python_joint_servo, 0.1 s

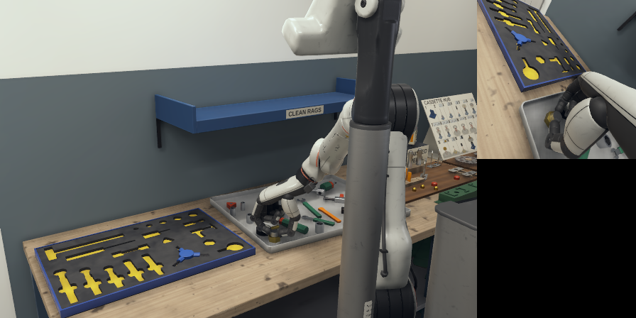R joints 21 1 121 33 56 -108, 539 -36 839, 2 2 -100, 74 67 3, 7, tips 24 45 155, 25 86 157, 9 62 105, -14 57 94, -30 55 85. Torso joints 344. Base. Camera -508 545 1436, 87 -39 -29, -41 -91 -1
arm.servo_j([0.358, 0.025, 2.119, 0.575, 0.980, -1.882])
arm.gripper.move(0.007)
arm.move_thumb(0.024, 0.045, 0.155)
arm.move_index(0.025, 0.086, 0.157)
arm.move_middle(0.009, 0.062, 0.105)
arm.move_ring(-0.014, 0.057, 0.094)
arm.move_little(-0.030, 0.055, 0.085)
torso.move(0.344)
base.move(0.000, 0.000, 0.000)

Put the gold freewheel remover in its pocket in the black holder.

arm.gripper.move(0.000)
arm.move_thumb(0.025, 0.049, 0.153)
arm.move_index(0.026, 0.082, 0.154)
arm.move_middle(0.009, 0.062, 0.102)
arm.move_ring(-0.014, 0.057, 0.091)
arm.move_little(-0.029, 0.056, 0.082)
